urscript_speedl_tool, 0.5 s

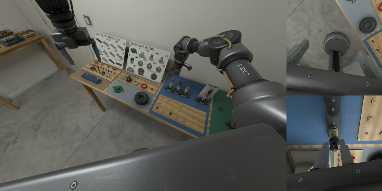R 258 572 590, 0 100 0, -28 0 -96, 24. L -264 262 384, 0 100 0, 98 0 20, 110. Base. Camera 721, 0 81 58, 100 0 0

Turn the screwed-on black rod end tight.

speedl(in_tool([0.000, -0.001, -0.005, 0.01, 0.00, -1.85]), a=5) # right
rq_move(200) # right
speedl(in_tool([0.000, 0.000, 0.000, 0.00, 0.00, 0.00]), a=5) # left
rq_move(0) # left
set_base([0.000, 0.000, 0.000])
